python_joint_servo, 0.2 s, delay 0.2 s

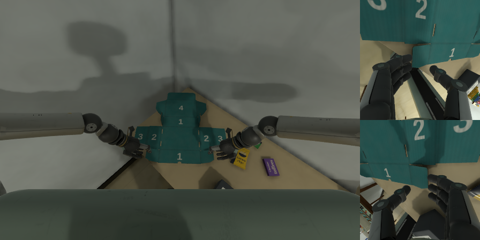R joints 73 61 -116 117 -36 -8 -135, 367 -186 72, 1 43 -90, -2 -90 -43, 37, tips 0 -30 144, 23 24 146, 0 25 146, -23 25 146. L joints 79 59 -122 115 -34 -4 -136, 375 190 72, -1 -43 -90, -2 -90 43, 38, tips 0 30 145, 23 -25 146, 0 -25 146, -23 -27 146. Torso joints 821. Base. Head 0 57. Camera 124 0 774, 54 0 -84, 0 -100 0
right.servo_j([1.275, 1.071, -2.022, 2.041, -0.627, -0.134, -2.349])
right.gripper.move(0.037)
right.move_thumb(0.000, -0.030, 0.144)
right.move_index(0.023, 0.024, 0.146)
right.move_middle(0.000, 0.025, 0.146)
right.move_ring(-0.023, 0.025, 0.146)
left.servo_j([1.371, 1.037, -2.130, 2.010, -0.594, -0.074, -2.366])
left.gripper.move(0.038)
left.move_thumb(0.000, 0.030, 0.145)
left.move_index(0.023, -0.025, 0.146)
left.move_middle(0.000, -0.025, 0.146)
left.move_ring(-0.023, -0.027, 0.146)
torso.move(0.821)
base.move(0.000, 0.000, 0.000)
head.move(0.000, 0.994)

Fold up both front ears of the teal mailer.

right.servo_j([1.272, 1.068, -2.025, 2.033, -0.634, -0.143, -2.351])
right.gripper.move(0.040)
right.move_index(0.023, 0.027, 0.147)
right.move_middle(0.000, 0.027, 0.146)
right.move_ring(-0.023, 0.027, 0.146)
left.servo_j([1.369, 1.035, -2.133, 2.001, -0.598, -0.079, -2.370])
left.gripper.move(0.039)
left.move_index(0.023, -0.027, 0.146)
left.move_middle(0.000, -0.027, 0.146)
